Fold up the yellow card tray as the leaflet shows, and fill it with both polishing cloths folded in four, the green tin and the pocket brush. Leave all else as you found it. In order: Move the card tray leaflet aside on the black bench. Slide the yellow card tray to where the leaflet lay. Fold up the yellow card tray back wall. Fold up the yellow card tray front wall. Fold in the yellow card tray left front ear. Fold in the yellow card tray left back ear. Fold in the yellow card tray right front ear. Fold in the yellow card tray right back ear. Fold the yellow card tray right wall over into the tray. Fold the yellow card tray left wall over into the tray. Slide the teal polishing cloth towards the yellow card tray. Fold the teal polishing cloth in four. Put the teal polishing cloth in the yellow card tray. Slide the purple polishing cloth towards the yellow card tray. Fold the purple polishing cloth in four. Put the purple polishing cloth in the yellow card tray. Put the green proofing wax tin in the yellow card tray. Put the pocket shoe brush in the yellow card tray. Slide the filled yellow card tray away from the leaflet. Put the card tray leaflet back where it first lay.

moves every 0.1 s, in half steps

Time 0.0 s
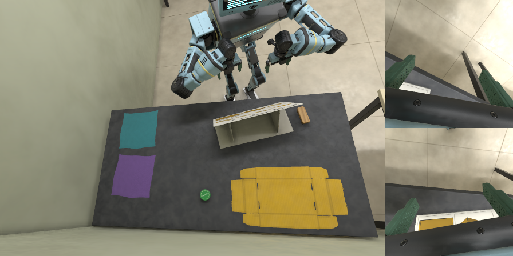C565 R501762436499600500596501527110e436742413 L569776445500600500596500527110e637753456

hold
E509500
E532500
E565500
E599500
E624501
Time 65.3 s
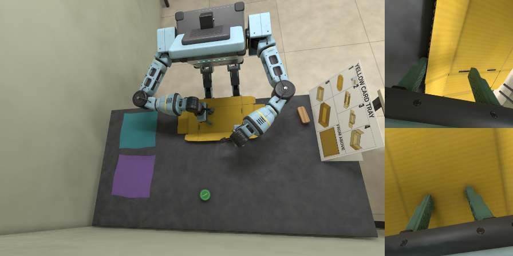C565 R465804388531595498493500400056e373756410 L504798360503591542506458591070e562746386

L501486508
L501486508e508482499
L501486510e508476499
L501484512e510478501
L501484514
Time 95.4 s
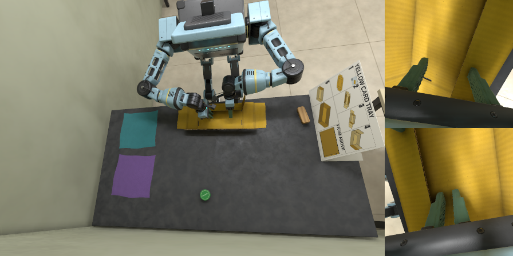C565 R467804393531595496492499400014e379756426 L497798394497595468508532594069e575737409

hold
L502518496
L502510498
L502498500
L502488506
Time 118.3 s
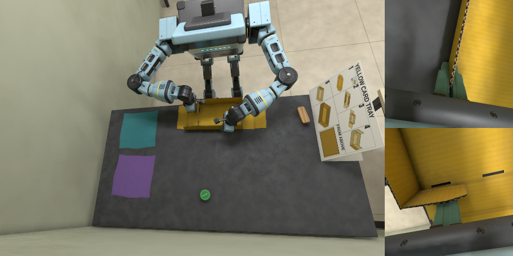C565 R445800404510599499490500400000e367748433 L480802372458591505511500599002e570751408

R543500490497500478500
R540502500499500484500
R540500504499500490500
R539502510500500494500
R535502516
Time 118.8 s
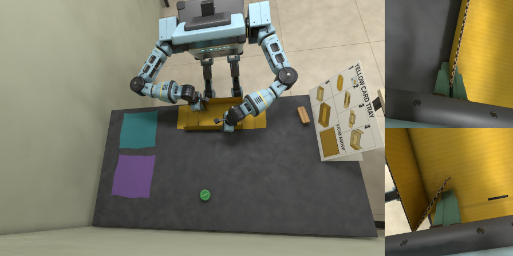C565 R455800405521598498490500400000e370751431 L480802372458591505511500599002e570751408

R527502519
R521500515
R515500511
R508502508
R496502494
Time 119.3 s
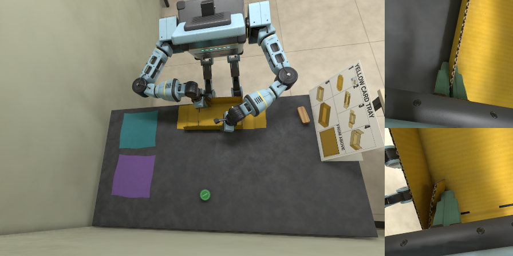C565 R460800409521598498490500400000e373752429 L480802372458591505511500599002e570751408

R483502481
R466502474
R456502474500500502500e471488520
R451502481500500506500e475484517
R449500489503500514500
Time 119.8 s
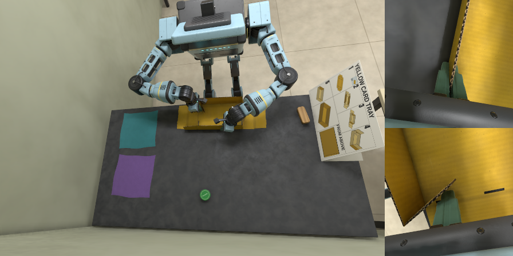C565 R449800403518598498490500401000e368750433 L480802372458591505511500599002e570751408

R452502499503500520500
R454502507501500522500
R453502519501500520500
R455500523503500518500
R473500514
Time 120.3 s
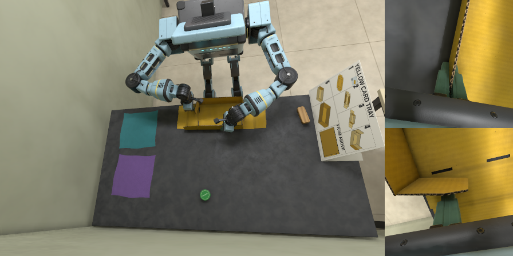C565 R437800407500600500490500400000e365747435 L480802372458591505511500599002e570751408

R490502505
R498502500
hold
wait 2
R500502496
R500502494
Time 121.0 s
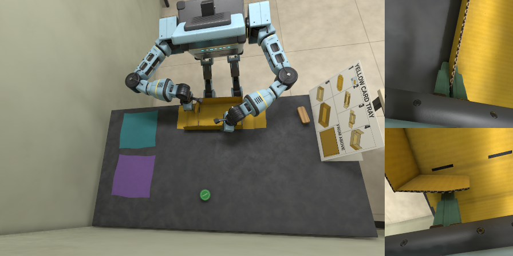C565 R437800407500600500490500401000e364747436 L480802372458591505511500599002e570751408

hold
R500502498
hold
R500502498
R498496492
R493488484
R486476473
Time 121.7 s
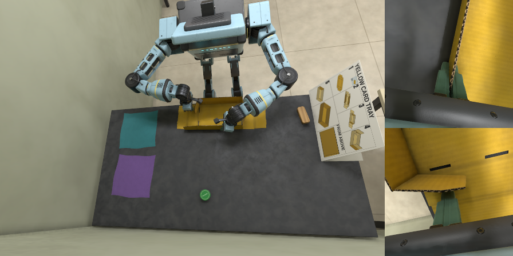C565 R436799406500600500490500400000e364746435 L480802372458591505511500599002e570751408

R482468461
R479462455
R477460453
R481466449
R485474443e511478487
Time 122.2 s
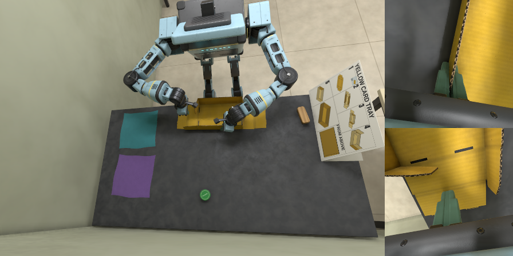C565 R431789395501600500490500401000e365742435 L480802372458591505511500599002e570751408

R491484438
R494492434498500502500
R496496432
R496496432
R496500434
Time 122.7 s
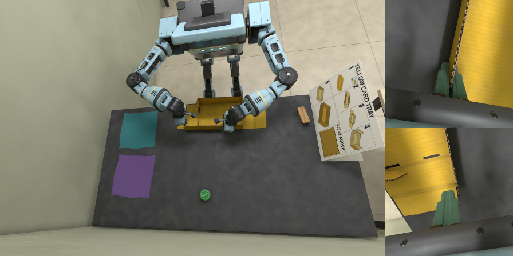C565 R429786378500600500490500401000e371739429 L480802372458591505511500599002e570751408

R496508436
R497524448
R498546470
R499554488
R500546496
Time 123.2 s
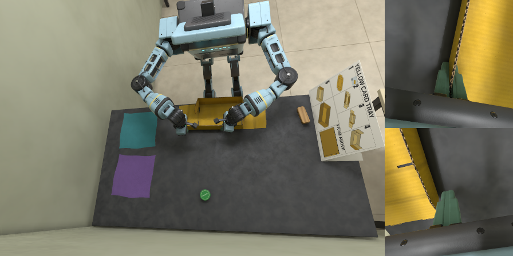C565 R429793368500600500490500400000e377742425 L480802372458591505511500599002e570751408

R500528498
R500514498
R500504498
hold
hold
R499502512
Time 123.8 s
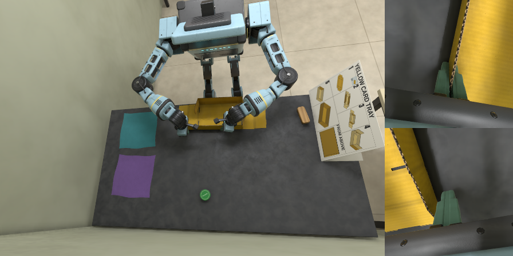C565 R429797368500600500490500401000e377744425 L480802372458591505511500599002e570751408

R499502526
R498502534
R500500536
R506500542502500496500
R517502547501500490500
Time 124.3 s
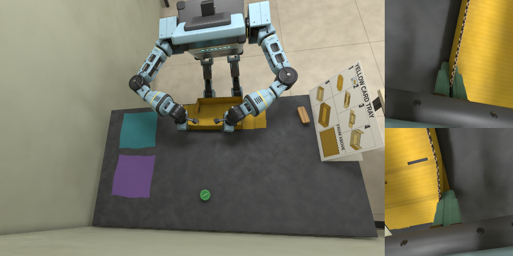C565 R429797377501600500490500401000e371745429 L480802372458591505511500599002e570751408

R531502548499500482500
R543500546499500476500
R552500535499500474500e485510515
R555500521499500474500
R552500507499500474500
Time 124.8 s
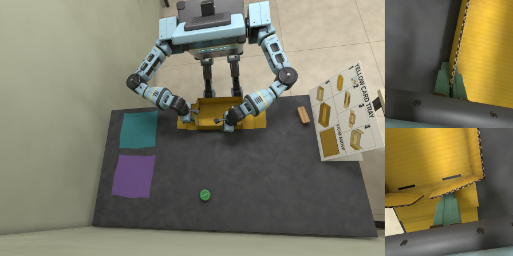C565 R441797387521598497490500401000e366748434 L480802372458591505511500599002e570751408

R548500499499500474500
R544502492499500478500
R541502484499500484500
R537502478499500490500
R531502476
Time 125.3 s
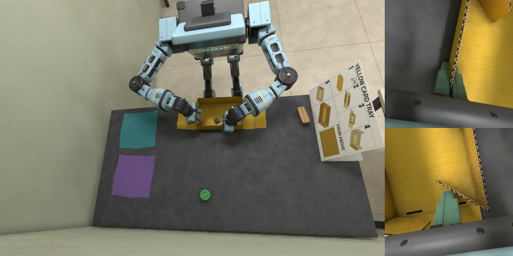C565 R452797385537593496490500401000e369752432 L480802372458591505511500599002e570751408

R523502477
R517502479
R511502483
R503502488
R496500502
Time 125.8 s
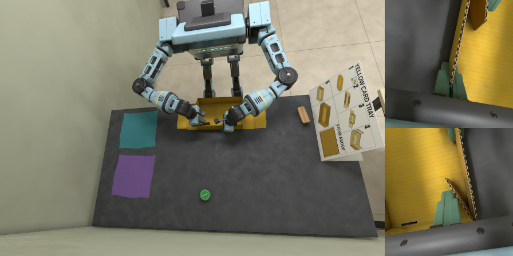C565 R456797381537593496490500401000e374753429 L480802372458591505511500599002e570751408

R487500515
R473502524
R463502526500500502500
R457502522501498510500
R453502515503498518500
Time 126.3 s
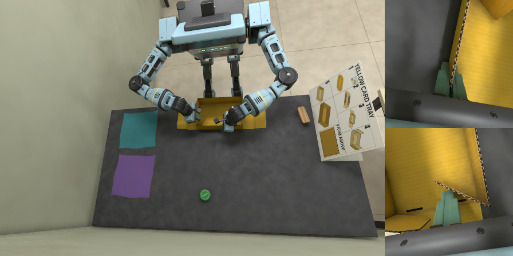C565 R449797387535594496490500401000e367752434 L480802372458591505511500599002e570751408

R452502505503500522500
R452502497503500524500e500476496
R455502490503500522500e502476494
R463502486503500518500
R477502489501500512500
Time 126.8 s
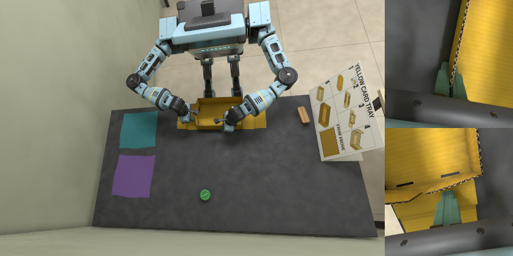C565 R437797386516599499490500400000e366747434 L480802372458591505511500599002e570751408

hold
hold
hold
R496500500504506496500
R490498503510512491500
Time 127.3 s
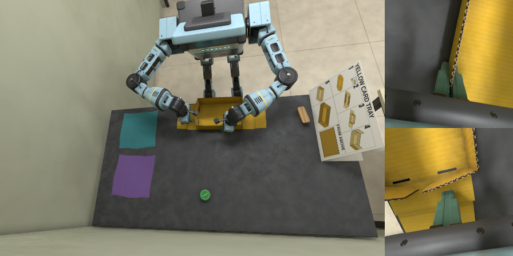C565 R436797386515599499489501401000e366747434 L480802372458591505511500599002e570751408

R484494507513520487500
R484490507515524485500
R482490507517528485500
R482490509519528483500
R480490509519526483500
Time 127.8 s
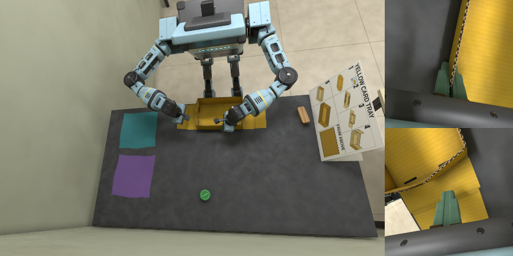C565 R431794389529595508468518407000e361748439 L480802372458591505511500599002e570751408

R480490509519526483500
R480492507517528483500
R480494507517528483500
R482494509517526483500
R480496509519526483500
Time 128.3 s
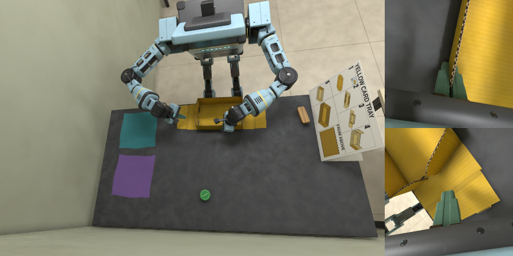C565 R427792391545589513452536420000e355749447 L480802372458591505511500599002e570751408

R480498507519526483500
R480500507517526483500
R480500509517528483500
R478502509517528483500
R478504509517526483500
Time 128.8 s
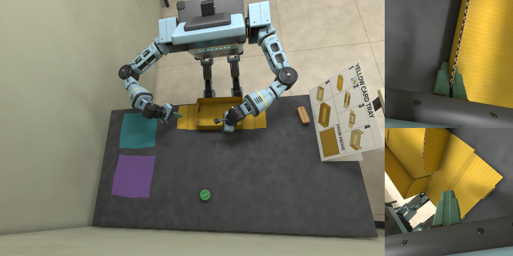C565 R421791394563577513441558444000e350750456 L480802372458591505511500599002e570751408

R478506509519526483500
R478508509519528483500
R478508509517528483500
R478508509517526483500
R478508507517526483500
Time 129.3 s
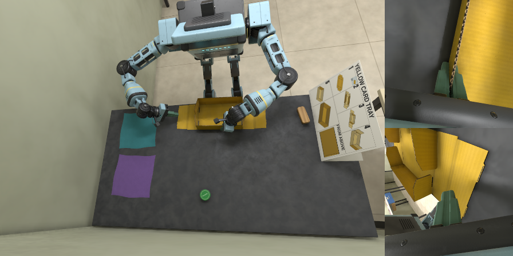C565 R415793398577564507441575470000e345751466 L480802372458591505511500599002e570751408

R476510507517526483500 L500516498
R476510507517526483500 L500510498
R476508507519528483500 L500506498
R478508507517526485500 L500500498
R482508507513522487500 L500496496500500504500
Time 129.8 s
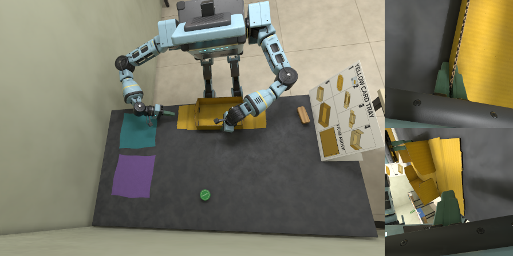C565 R409795400586551495449586497000e342750476 L480802372458591505511500599002e570751408

R486506507509516489500 L500492498500500508500
R492502504506508494500 L500488500501500512500
L502486500501500514500
L504484498501500516500
L504484498501500516500
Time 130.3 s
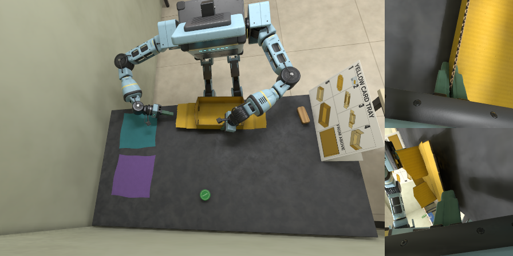C565 R407796401588547491454588505000e341749478 L481799371449586506511500599002e574753410

L504484500501500516500
L504486500501500516500
L502488500501500514500
L502492500501500510500
hold
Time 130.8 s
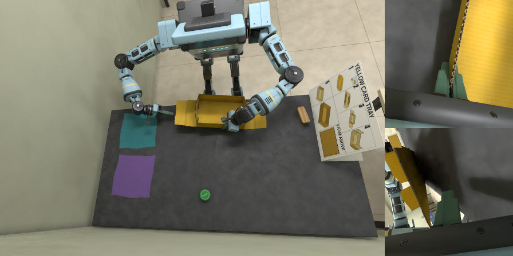C565 R407796401588547491453588505000e341749478 L482795371440580507511499599002e578755411

hold
hold
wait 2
R502500502
hold
R500500502
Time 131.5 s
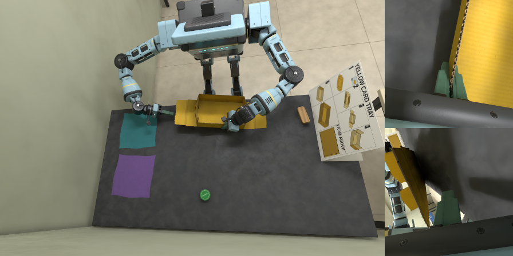C565 R407796401588547491453588505000e341749478 L482795371440580507511499599002e578755412

hold
hold
R512504499
R524508497
R538510496
R546508495
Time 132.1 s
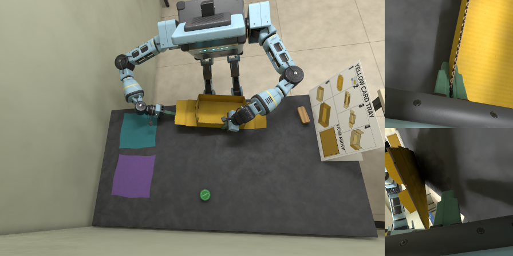C565 R412797400588547491453588505000e342750477 L482795371440580507511499599002e578755412

R550506495e507506478
R550502495
R544500496
R534500496
R522500497 L498504500498500500500
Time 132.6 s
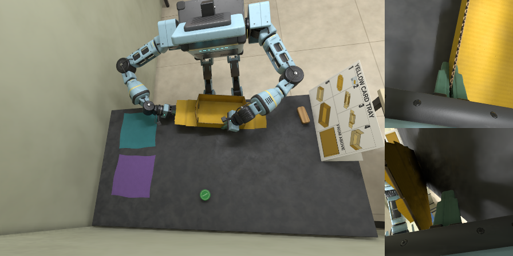C565 R424798399588547491453588505000e344752472 L482795371440580507511499599002e578755412

R512500499 L496506500498500498500
R506500500 L496510500498500494500
R504500500 L496514498497500490500
R504500500 L496516498499500486500
R504500500 L496516500499500486500
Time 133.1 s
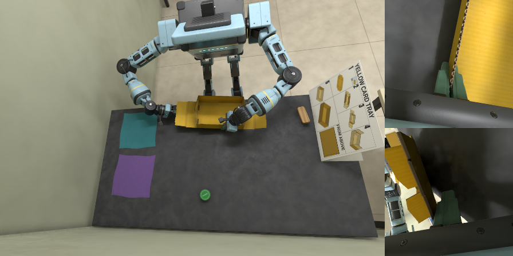C565 R426798399588547491453588505000e344753471 L481798371447585507511499599002e574753410

R504500500 L496516500497500486500
R506500500 L498518500497500486500
L498514500497500488500
L500514500495500488500
R502498498 L500516500
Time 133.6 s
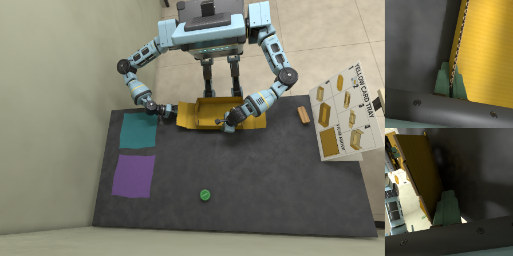C565 R427798399588547491453588505000e344753471 L480801371456589507511498599002e570752408

R504498498 L500518500
R504496498 L502522502494498494500
R506496500 L502524502
R508496498
R512496497
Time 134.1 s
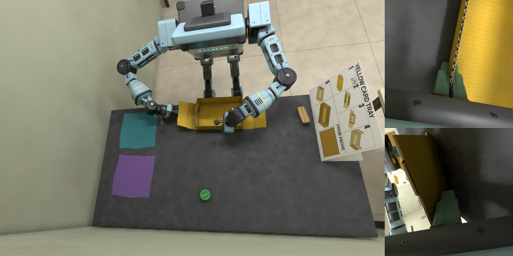C565 R428798399588547491453588505000e344753470 L480802372458591508511496599002e569752408

R516496497
R520498497
R522496497
R526496497
R526494497
